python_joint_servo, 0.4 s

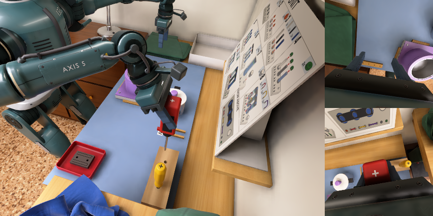R joints 112 39 -99 85 84 -73 45, 620 -207 280, 53 2 -85, 4 -100 0, 42. L joints 90 69 -78 102 93 -102 33, 436 365 182, -1 0 -100, 0 -100 0, 76. Torso joints 388. Base. Camera 662 -544 654, -15 68 -71, 96 28 7
right.servo_j([1.954, 0.683, -1.725, 1.477, 1.470, -1.275, 0.783])
right.gripper.move(0.042)
left.servo_j([1.577, 1.196, -1.368, 1.774, 1.619, -1.782, 0.582])
left.gripper.move(0.076)
torso.move(0.388)
base.move(0.000, 0.000, 0.000)

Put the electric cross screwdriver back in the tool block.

right.servo_j([1.952, 0.696, -1.743, 1.443, 1.466, -1.265, 0.776])
right.gripper.move(0.032)
